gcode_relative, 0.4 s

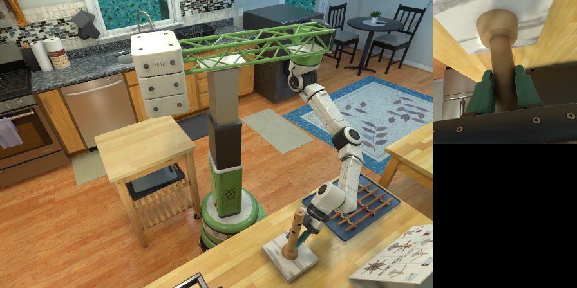R 2 -617 123, -68 -22 -70, 31 -95 0, 31. Base. Camera -385 -1072 1053, 18 76 -63, 96 -26 -5

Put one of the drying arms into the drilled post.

G91 G1 X0.0 Y0.0 Z0.0 A0.0 B0.0 C0.0 S57.9
